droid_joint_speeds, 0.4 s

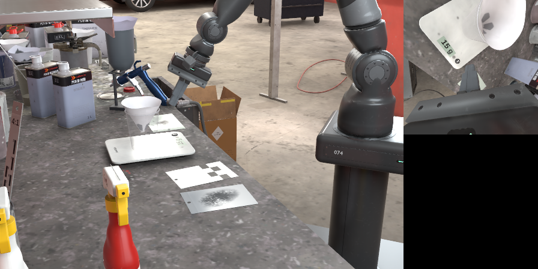R joints 69 15 7 125 -10 12 99, 298 -483 122, 21 -43 -88, 41 -78 48, 0. Camera 1507 146 538, -85 -38 -36, -41 91 -1

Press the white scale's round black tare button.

[-0.14, 0.22, -0.18, 0.05, -0.04, -0.23, 0.05, 1.00]
